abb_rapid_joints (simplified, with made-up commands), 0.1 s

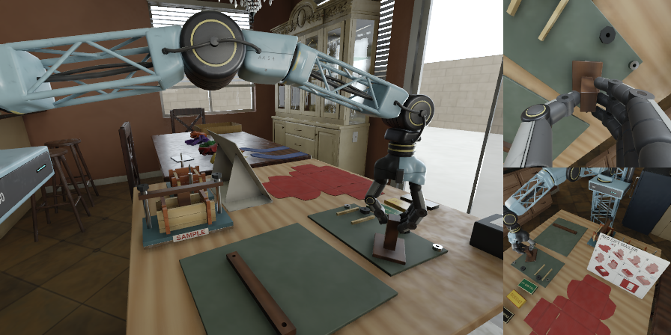R joints 6 76 -12 36 12 68 38, 986 -164 104, 1 -1 -100, 63 -78 1, 24, tips 0 -23 175, 30 20 177, 0 24 178, -30 20 177. Torso joints 529. Base. Camera 411 -574 439, 37 88 -29, 92 -40 -4
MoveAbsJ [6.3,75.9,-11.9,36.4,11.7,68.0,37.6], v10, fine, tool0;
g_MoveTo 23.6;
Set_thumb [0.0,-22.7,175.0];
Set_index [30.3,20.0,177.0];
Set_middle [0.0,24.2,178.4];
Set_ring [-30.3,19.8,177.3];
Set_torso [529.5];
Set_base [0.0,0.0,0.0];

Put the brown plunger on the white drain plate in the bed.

MoveAbsJ [6.3,75.9,-11.8,36.3,11.7,68.1,37.6], v10, fine, tool0;
g_MoveTo 8.6;
Set_thumb [0.0,-16.2,172.6];
Set_index [30.3,17.4,176.2];
Set_middle [0.0,15.1,175.4];
Set_ring [-30.3,16.9,176.3];
Set_base [0.1,0.0,0.0];
